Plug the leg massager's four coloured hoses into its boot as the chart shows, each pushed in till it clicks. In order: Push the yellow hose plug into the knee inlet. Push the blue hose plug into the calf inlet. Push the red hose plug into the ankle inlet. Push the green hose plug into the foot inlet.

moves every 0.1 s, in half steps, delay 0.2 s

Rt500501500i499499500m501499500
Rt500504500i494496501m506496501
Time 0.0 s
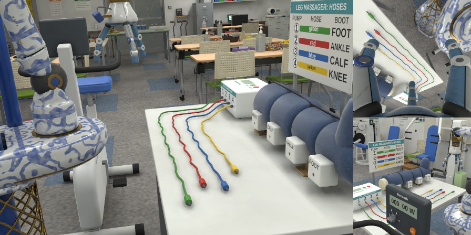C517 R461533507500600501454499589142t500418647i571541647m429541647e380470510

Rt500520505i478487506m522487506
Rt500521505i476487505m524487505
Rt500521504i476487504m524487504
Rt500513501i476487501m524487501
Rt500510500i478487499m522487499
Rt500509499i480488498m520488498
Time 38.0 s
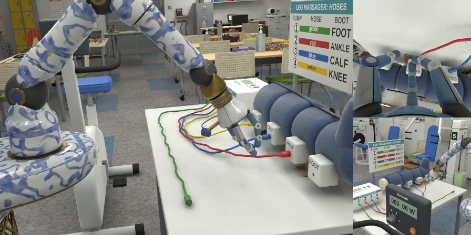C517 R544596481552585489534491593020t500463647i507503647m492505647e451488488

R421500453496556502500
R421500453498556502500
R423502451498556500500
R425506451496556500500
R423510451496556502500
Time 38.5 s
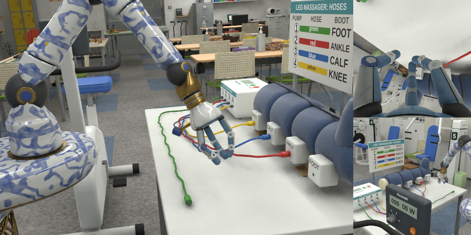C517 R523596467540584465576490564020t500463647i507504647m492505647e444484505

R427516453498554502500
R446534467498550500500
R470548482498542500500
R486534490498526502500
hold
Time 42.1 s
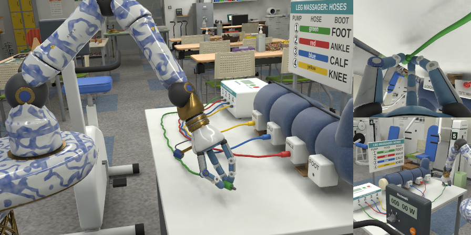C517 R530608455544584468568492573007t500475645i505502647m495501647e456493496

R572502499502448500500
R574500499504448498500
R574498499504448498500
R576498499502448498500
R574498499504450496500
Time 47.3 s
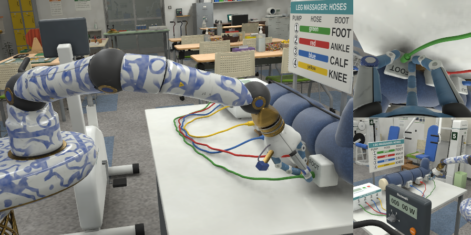C517 R572602459552584518480491598020t500462646i507504647m493504647e461529440

R432420489
R430418487
R436428489
R448442491
R472468494
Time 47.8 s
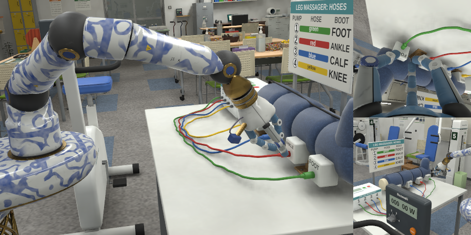C517 R554582456552584517481492598020t500462646i508504647m493504647e444509433

R490488498
hold
hold
hold
hold
R502500500
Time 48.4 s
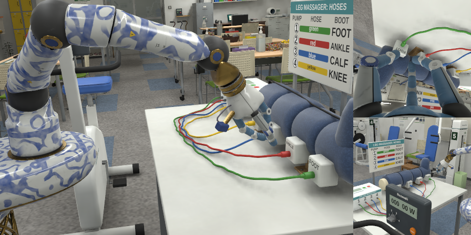C517 R550578455551584518480491598020t500462646i508504647m493504647e440506432

hold
hold
R500498500
hold
hold
hold
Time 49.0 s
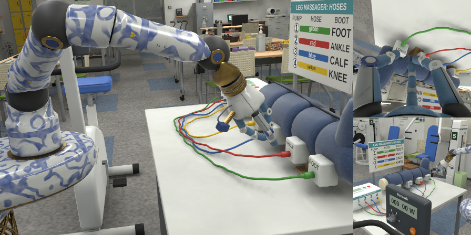C517 R550578455551584518480491598020t500462646i508504647m493504647e440506432

hold
hold
hold
hold
hold
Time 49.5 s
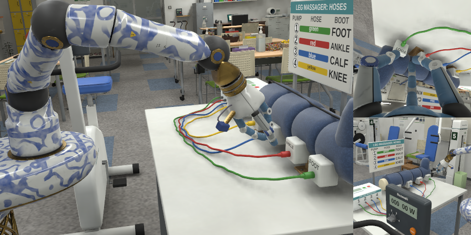C517 R550578455551584518480491598020t500462646i508504647m493504647e440506432

done
